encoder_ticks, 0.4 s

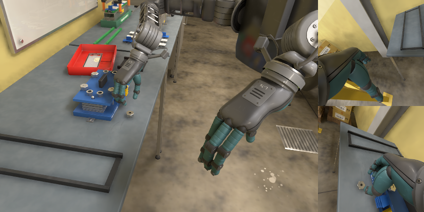R joints 86 69 -96 128 53 -59 57, 482 -216 76, -1 1 -100, 97 23 -1, 38, tips 15 20 124, 23 73 125, 6 73 125, -10 40 66. L joints 60 57 -40 126 58 -98 52, 496 235 229, 0 0 -100, -100 0 0, 96, tips 15 12 123, 21 -106 124, 4 -106 125, -13 -107 122. Torso joints 261. Base. Camera 792 433 533, -46 -69 -56, -85 53 5
3023,2835,952,3506,2648,1373,2693,38,15,20,124,23,73,125,6,73,125,-10,40,66,2727,2692,1593,3480,2705,936,2635,96,15,12,123,21,-106,124,4,-106,125,-13,-107,122,261,0,0,2048

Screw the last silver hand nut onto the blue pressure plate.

2994,2841,934,3482,2655,1456,2589,37,15,20,124,23,73,125,6,73,125,-10,40,65,2726,2692,1593,3480,2705,936,2635,96,15,12,123,21,-106,124,4,-106,125,-12,-107,122,261,0,0,2048
